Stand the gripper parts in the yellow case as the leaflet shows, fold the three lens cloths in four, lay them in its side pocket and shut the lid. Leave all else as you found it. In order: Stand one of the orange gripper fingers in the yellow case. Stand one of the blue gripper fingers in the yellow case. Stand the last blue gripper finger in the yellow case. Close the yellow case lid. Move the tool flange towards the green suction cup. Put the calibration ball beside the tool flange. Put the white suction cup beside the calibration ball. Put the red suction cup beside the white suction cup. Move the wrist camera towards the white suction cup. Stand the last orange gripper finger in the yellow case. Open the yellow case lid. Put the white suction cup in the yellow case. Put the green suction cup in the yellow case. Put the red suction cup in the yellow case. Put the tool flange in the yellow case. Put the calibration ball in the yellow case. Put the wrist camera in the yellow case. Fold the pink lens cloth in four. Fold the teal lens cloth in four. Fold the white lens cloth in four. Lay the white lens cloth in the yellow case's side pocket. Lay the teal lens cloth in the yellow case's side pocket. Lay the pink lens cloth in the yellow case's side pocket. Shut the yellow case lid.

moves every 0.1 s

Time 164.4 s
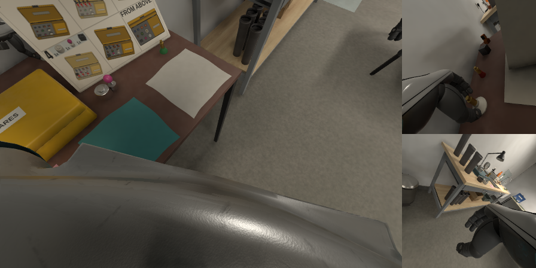C569 R627568340500600500511500599040t515519624i521574625m504574625e630527244 L345605375497598517496517402038t515479624i521427625m504427625e377538286 E514569

Lt500495500i500504500m500505500
Lt500496500i500504500m500505500
Lt500496500i500504500m500505500
Lt500496500i500504500m500505500
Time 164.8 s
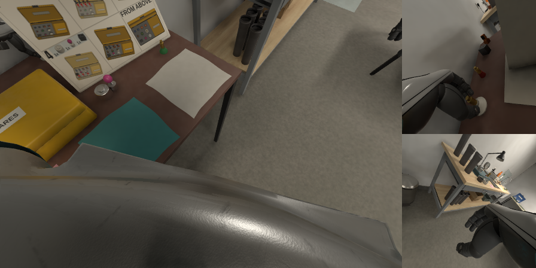C569 R627568340500600500511500599040t515519624i521574625m504574625e630527244 L345605375497598517496517402025t515473624i521432625m504434625e377538286 E514569

Lt500496500i500504500m500505500
Lt500496500i500504500m500505500
Lt500496500i500504500m500505500
Lt500496500i500505500m500505500
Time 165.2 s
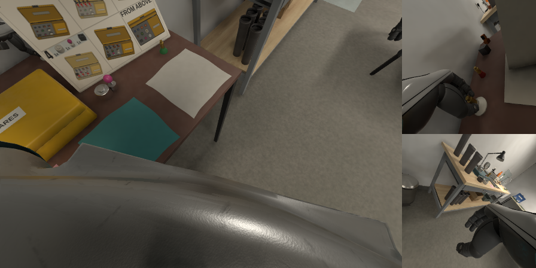C569 R627568340500600500511500599040t515519624i521574625m504574625e630527244 L345605375497598517496517402015t515468624i521437625m504440625e377538286 E514569

Lt500496500i500505500m500505500
Lt500496500i500505500m500505500
Lt500499500i500501500m500501500
Lt500495498i500502499m500501499
Lt500491497i500505498m500502498
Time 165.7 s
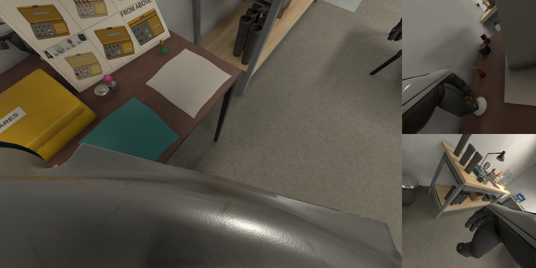C569 R627568340500600500511500599040t515519624i521574625m504574625e630527244 L345605375497598517496517402009t515466624i521441625m504443626e377538286 E514569

Lt501489497i500506498m500503498
Li500506498
Li500507498m500504499
hold
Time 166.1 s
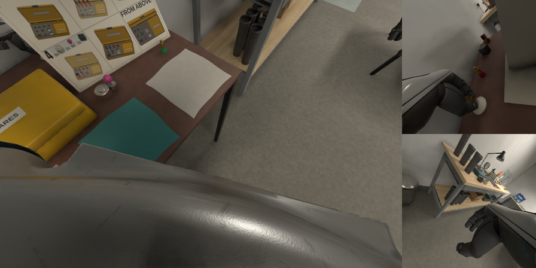C569 R627568340500600500511500599040t515519624i521574625m504574625e630527244 L345605375497598517496517402006t516464624i522441625m504444625e377538286 E514569

hold
hold
hold
hold
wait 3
